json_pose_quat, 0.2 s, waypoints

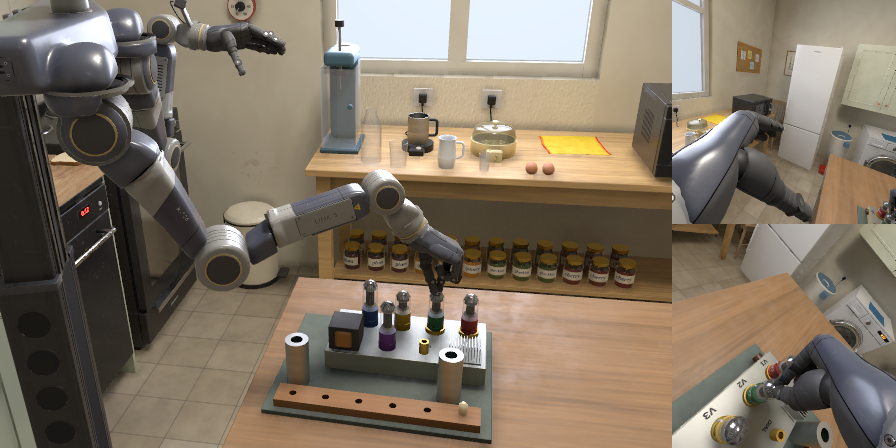R 648 -174 155, 0 0 -100, 100 -6 0, 0, tips 14 39 125, 17 50 125, 7 44 73, -10 41 65, -22 39 59. L 365 307 512, 58 -60 -55, -81 -44 -38, 96, tips 15 12 123, 21 -106 124, 4 -106 125, -13 -107 122, -28 -104 102. Base. Camera 281 -1220 797, 15 89 -42, 99 -17 -2
{"right": {"position": [0.648, -0.174, 0.155], "rotation": [0.001, 0.727, 0.687, -0.003], "gripper": 0.000, "thumb": [0.014, 0.039, 0.125], "index": [0.017, 0.050, 0.125], "middle": [0.007, 0.044, 0.073], "ring": [-0.010, 0.041, 0.065], "little": [-0.022, 0.039, 0.059]}, "left": {"position": [0.365, 0.307, 0.512], "rotation": [0.079, 0.706, -0.524, 0.470], "gripper": 0.096, "thumb": [0.015, 0.012, 0.123], "index": [0.021, -0.106, 0.124], "middle": [0.004, -0.106, 0.125], "ring": [-0.013, -0.107, 0.122], "little": [-0.028, -0.104, 0.102]}, "base": [0.000, 0.000, 0.000]}

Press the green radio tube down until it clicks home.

{"right": {"position": [0.646, -0.174, 0.142], "rotation": [0.001, 0.727, 0.687, -0.004], "thumb": [0.015, 0.043, 0.124], "index": [0.017, 0.051, 0.125], "middle": [0.007, 0.044, 0.074], "little": [-0.021, 0.039, 0.059]}, "left": {"position": [0.364, 0.308, 0.512], "rotation": [0.078, 0.706, -0.524, 0.470]}}
